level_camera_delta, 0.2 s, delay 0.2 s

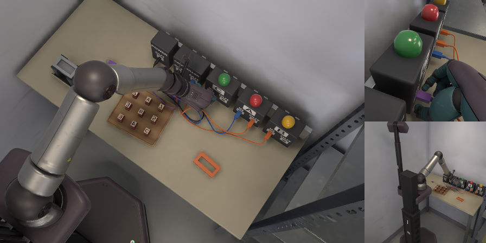R 94 1406 526, 27 89 37, 80 0 -59, 14, tips 15 26 124, 15 68 126, 7 44 72, -10 41 65, -22 39 58. Camera 1461, 0 96 29, 100 0 0

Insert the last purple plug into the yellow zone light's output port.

R493488491500500500499t500500500i500500500m499500503r500499502l500500501
